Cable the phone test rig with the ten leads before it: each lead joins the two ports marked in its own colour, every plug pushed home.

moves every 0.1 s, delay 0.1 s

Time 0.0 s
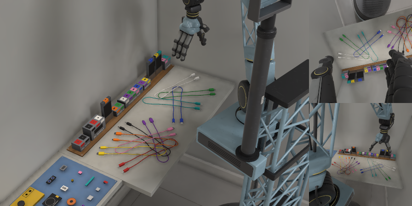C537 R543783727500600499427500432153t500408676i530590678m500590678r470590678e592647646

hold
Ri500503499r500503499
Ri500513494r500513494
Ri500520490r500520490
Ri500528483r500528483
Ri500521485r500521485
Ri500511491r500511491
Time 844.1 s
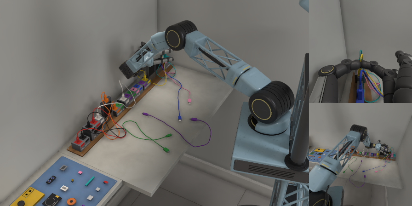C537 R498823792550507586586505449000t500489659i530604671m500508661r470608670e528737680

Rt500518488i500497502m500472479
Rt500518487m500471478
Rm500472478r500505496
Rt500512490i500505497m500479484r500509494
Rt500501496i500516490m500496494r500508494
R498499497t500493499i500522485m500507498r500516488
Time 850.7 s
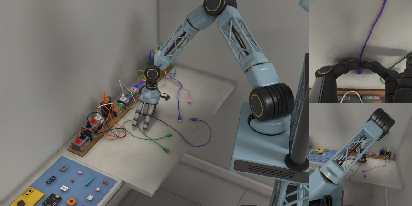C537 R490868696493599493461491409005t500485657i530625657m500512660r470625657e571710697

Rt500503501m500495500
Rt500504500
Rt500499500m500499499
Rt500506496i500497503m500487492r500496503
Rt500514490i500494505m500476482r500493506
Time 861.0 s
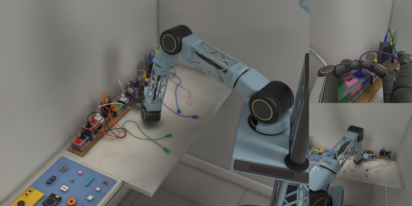C537 R472847747471491595596499529000t500488659i530611668m500507661r470609668e523740675

Rr500503498
Ri500503498r500503498
Rm500496498
Rr500502499
Ri500501499
Ri500501499r500501499
Ri500502499m500495497r500501499
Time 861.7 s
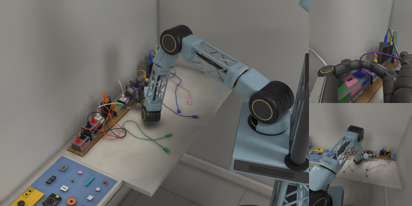C537 R472847747471491595596499530000t500488659i530614666m500507661r470614665e523740675

Rt500506497i500501500m500490495r500499500
Rt500509495i500495503m500485491r500495503
R500499500t500511493i500496503m500482488r500492505
R500497500i500495503r500492505
R500494500i500492505r500492505
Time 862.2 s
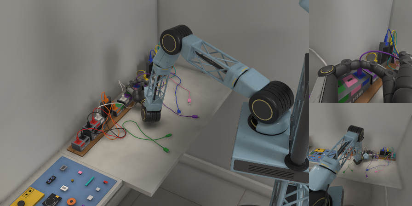C537 R472846747471491595596499530000t500488659i530611668m500507661r470608669e523740675

R500491499t500511493i500493505r500492504
R500490499i500492504r500492504
R500490500i500496502r500493504
R500493500
Ri500496502r500496502
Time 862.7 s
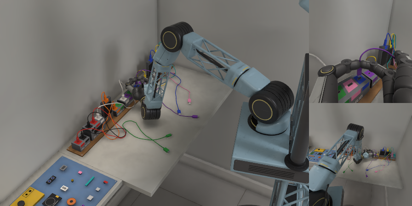C537 R472842747471491595596499529000t500488659i530602673m500507661r470597675e524736675

hold
hold
Ri500497501
hold
Ri500497501
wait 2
R501490500
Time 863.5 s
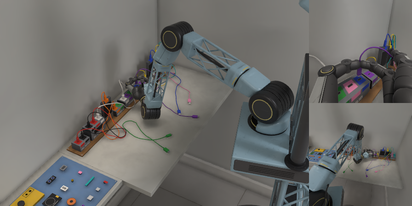C537 R472842747471491595596499529000t500488659i530596676m500507661r470594676e524736675

R503478501500499499500
R507462506499496499500t500512492m500481487
R511457512498491499500t500511493m500482488e520452498
R514473523497482499500t500512492m500481487e516463498
R516500530497477498500e508487501
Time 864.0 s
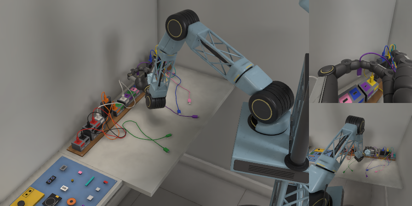C537 R475826752458493590591499542000t500488659i530595676m500507661r470594676e531718674

R512528526497482498500t500514491m500477484e501516510
R505541516498490499500t500516489m500474481e498534515
R499538506499495501500t500518487m500472478e496534512
R499525502i500499501r500499500e497526508
R500511500t500516489i500498501m500475481r500499501
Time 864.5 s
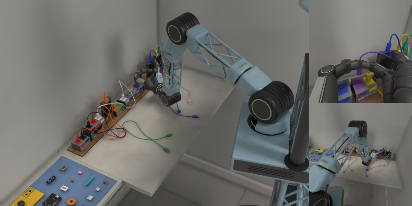C537 R478841759441496581581500559000t500488659i530595676m500507661r470594676e530730679

Rt500513492i500495502m500479486r500497502
Rt500511493i500497501m500482488r500498501
Ri500499500r500499500
Ri500502499r500501499
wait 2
R501502499
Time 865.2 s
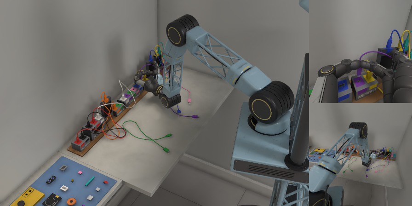C537 R478842759442496581581500558000t500488659i530593677m500507661r470593677e530731679

R502505498500499499500
R502506497
R502505498500499499500
R501505499
R500505501500499500500
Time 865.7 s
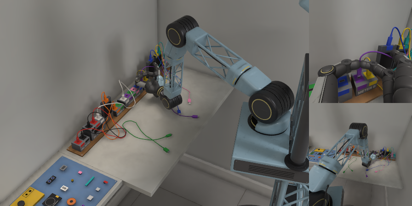C537 R479845758440497580580499560000t500488659i530593677m500507661r470593677e530733680

R498504502
R498503502
R498503502
R499503502t500513492i500501499m500480487r500501500
Rt500512493m500482488
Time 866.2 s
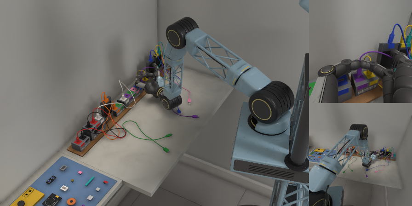C537 R478846760440497580580499560000t500488659i530593677m500507661r470593677e530735680

R500502500t500514491m500479485
R500502499t500516489i500501500m500476482
Rt500518488m500473479
Rt500520486m500470476
Rt500521484m500467472
Rt500522483m500466471
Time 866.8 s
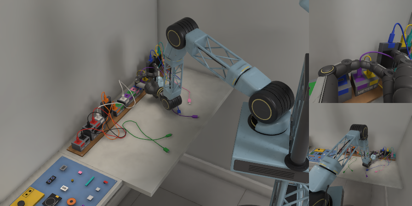C537 R478847760440497580580499560000t500489659i530595676m500507662r470594677e530735680

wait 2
R501502498
R502502496
R503502495
R503503496
R502505497
R501507497
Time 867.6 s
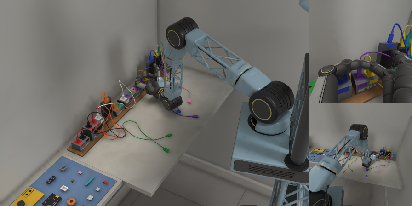C537 R478847759440496580580499560000t500489659i530595676m500507662r470594677e530735680

R501508497
R501509498
R502511498
R502511498
hold
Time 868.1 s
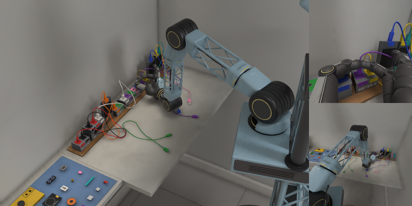C537 R478848758440496580580499560000t500489659i530595676m500507662r470594677e529737681

hold
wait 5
R502512497
R503514496
R503515496
R503514496
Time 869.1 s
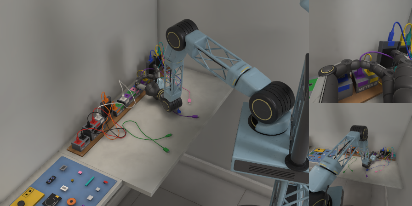C537 R478848758440495580580499560000t500489659i530595676m500507662r470594677e529738681

R503510497
R502507497
R502504498
R502502498
R502500498
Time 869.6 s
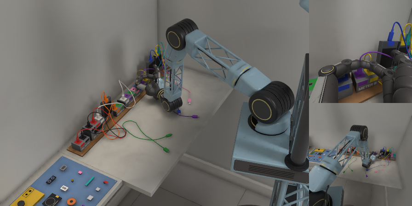C537 R478848758440496580580499560000t500489659i530595676m500507662r470594677e530736681

R501499498
hold
hold
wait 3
R501500499t500521484i500503499m500469473r500503498
Rt500510491i500514493m500483485r500515492
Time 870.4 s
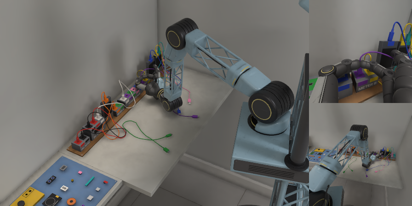C537 R478848758440497580580499560000t500489659i530595676m500507662r470594677e530736681

R503500496t500497497i500521487m500503496r500522488
R506499492t500492498i500524484m500510498r500519488
R510498486t500491500i500516489m500511499r500515489
R512497483t500493501i500510492r500509492
R510498486t500497500m500503500r500510491
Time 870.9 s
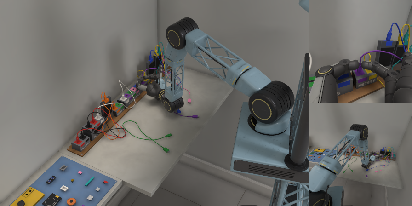C537 R481847754440497580580499560011t500482658i530622660m500516660r470617663e530734680

R507499488r500505496e497497496
R506499485t500501500m500499500r500505496e495497494
R507499479
R508499477
R507499476
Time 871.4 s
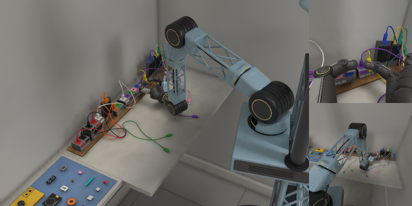C537 R486847745440497580580499560013t500481658i530625657m500517660r470624658e528732678

R505500476
R505499475
R504499476
R504499476
R504499476
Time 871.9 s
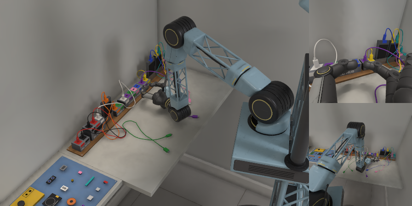C537 R488846733440497580580499560013t500481658i530625657m500517660r470623658e526731675

R504499476
R504498476
R503498478
R502498484
R501499491
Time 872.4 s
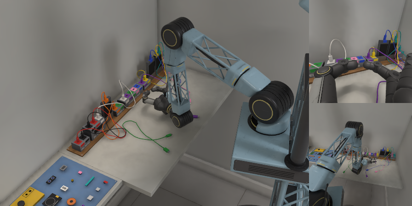C537 R490845721440497580580499560013t500481658i530625657m500517660r470623659e524731672

R501500496
Rr500503497
R500500500
Rr500504496
Rr500505495
Rr500504496
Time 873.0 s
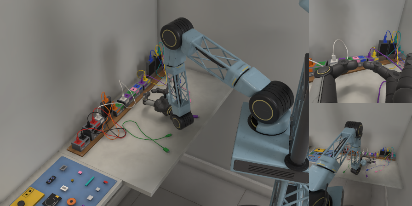C537 R491845719440497580580499560013t500481658i530625657m500517660r470623658e524731672

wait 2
R499499497496500496500r500504496e500485494
R498497495491499492500r500503497
R498495493486498488500
R499497495482498484500
R499497496480498482500
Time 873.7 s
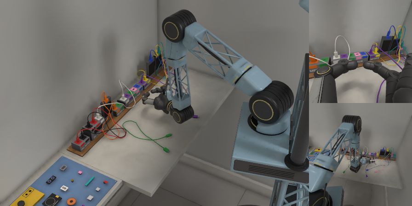C537 R490845717440521577578497562013t500481658i530625657m500517660r470623658e528714668

R499496496481498482500e532440488
R498497496482498483500r500503497e532447488
R499498498482498484500
R498498498482498484500
R499497498482498484500
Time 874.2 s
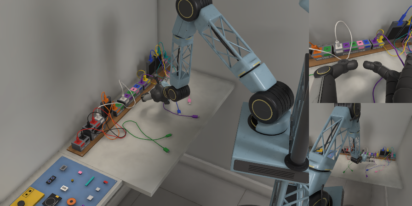C537 R489845715449559563575495566013t500481658i530625657m500517660r470623658e542689661

R499498498482498484500
R499498498482498484500
R498499498483498484500
R498499499483498484500
R497500498482498484500
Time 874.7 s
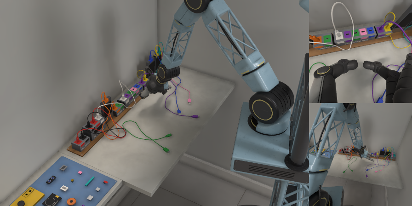C537 R489844714468586539572496570013t500481658i530625657m500517660r470623658e546679653

R498500499482498484500
R498501498482498483500
R497501497482498483500
R496502496482498483500e482521507
R498503495483498484500
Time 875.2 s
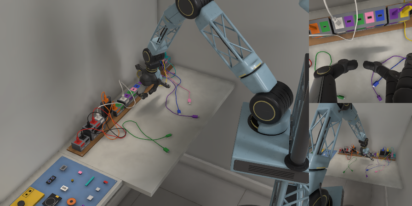C537 R488844712494599508568498573013t500481658i530625657m500517660r470623658e537684650

R499504494488499489500
R499504493
R500502495
hold
hold
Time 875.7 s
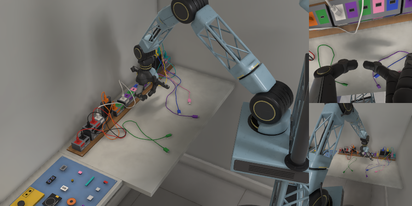C537 R488846709503600498567499574013t500481658i530625657m500517660r470623658e534688652

hold
hold
hold
hold
R502497489500498500500t500499500m500501500
R505495476500495500500
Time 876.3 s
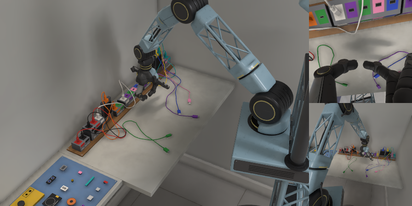C537 R488846708503600498567500575013t500481658i530625657m500517660r470623658e535688651

R512493459501485500500
R518494449502474501500
R522496448503467501500
R523499452503465500500
R522502455502464500500
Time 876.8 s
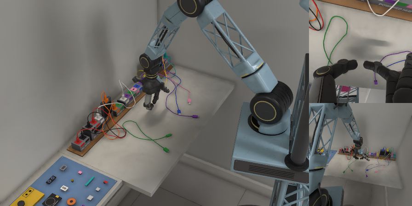C537 R497843684502600503527497596015t500480658i530625657m500518660r470623658e541675641

R522504457502465500500
R523507458503465499500
R522511458503465499500
R521519459503468499500
R519525465502473499500
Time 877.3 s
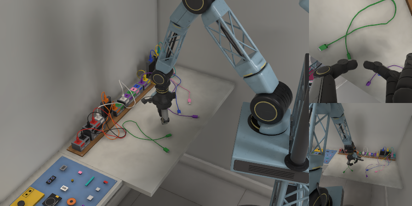C537 R509848663499600509464491593015t500480658i530625657m500518660r470623658e542670633

R512525476501483499500
R505520489
R502511497500499500500
hold
hold
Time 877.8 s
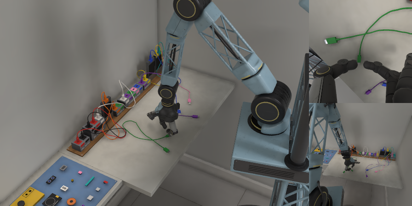C537 R512857656498599510450490586015t500480658i530625657m500518660r470623658e535675630

hold
R500500501
hold
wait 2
R498505499500501500500
R495510498500502500500
